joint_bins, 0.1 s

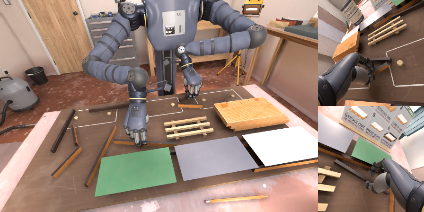R joints 48 43 -54 97 29 -78 62, 610 -261 54, 1 0 -100, 95 -31 1, 23, tips 15 28 124, 24 65 125, 6 65 125, -10 40 66, -21 39 60. L joints 76 13 -106 122 38 -104 126, 389 4 46, 0 0 -100, -97 -26 0, 7, tips 15 -34 124, 24 -56 125, 6 -57 125, -10 -40 66, -21 -39 59. Torso joints 636. Base. Camera 965 -248 482, -77 12 -63, 20 98 -6

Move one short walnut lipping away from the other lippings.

128 128 128 128 128 128 128 60 128 128 128 128 128 128 128 128 128 128 128 128 128 128 128 135 132 123 131 136 128 141 0 128 126 127 128 129 127 128 129 127 128 128 128 128 128 128 129 128 128 128
